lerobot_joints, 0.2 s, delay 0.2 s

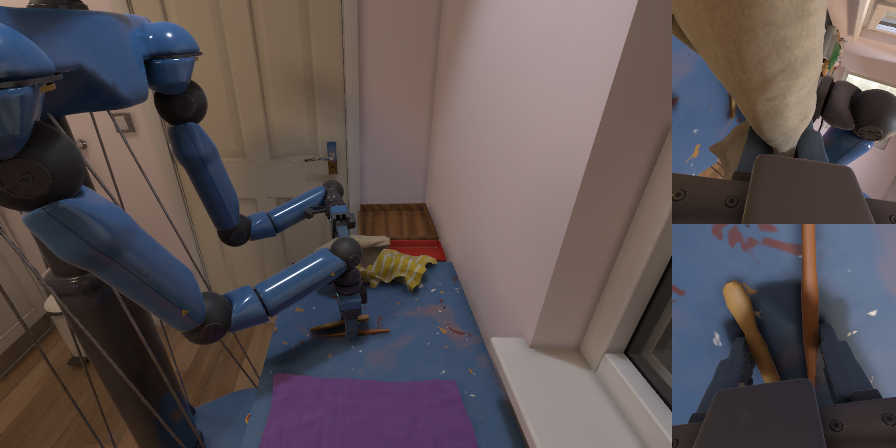R joints -35 17 83 0 -100 23, 457 52 834, 0 0 -100, 22 -98 0, 59. L joints 31 3 101 71 -111 7, 449 207 969, 21 -90 -38, 9 -36 93, 19. Torso joints 708. Base. Camera 494 -612 1504, -7 87 -48, 100 6 -5
{"right_j1.pos": -35.4, "right_j2.pos": 17.4, "right_j3.pos": 82.9, "right_j4.pos": 0.0, "right_j5.pos": -100.4, "right_j6.pos": 23.0, "right_grip.pos": 63, "left_j1.pos": 30.9, "left_j2.pos": 3.3, "left_j3.pos": 100.7, "left_j4.pos": 71.5, "left_j5.pos": -111.4, "left_j6.pos": 7.4, "left_grip.pos": 21, "t1.pos": 708.4, "forward.pos": 0.0, "left.pos": 0.0, "turn_left.pos": 0.0}

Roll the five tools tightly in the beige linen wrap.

{"right_j1.pos": -35.4, "right_j2.pos": 17.5, "right_j3.pos": 82.6, "right_j4.pos": 0.0, "right_j5.pos": -100.3, "right_j6.pos": 23.0, "right_grip.pos": 56, "left_j1.pos": 30.9, "left_j2.pos": 3.3, "left_j3.pos": 100.7, "left_j4.pos": 71.5, "left_j5.pos": -111.4, "left_j6.pos": 7.4, "left_grip.pos": 18, "t1.pos": 708.4, "forward.pos": 0.1, "left.pos": 0.0, "turn_left.pos": 0.0}
